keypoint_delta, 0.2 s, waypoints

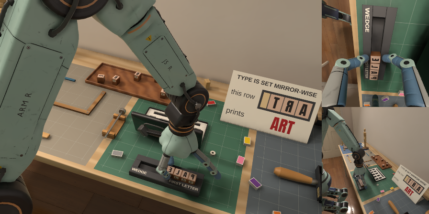R 82 655 525, -1 100 -2, 70 2 72, 94, tips 0 -26 147, 23 14 146, -98 56 127. Base. Camera 694, 5 64 76, 100 -7 0

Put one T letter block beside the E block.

R500484501497501496503501503t500500500i501500500m500500500
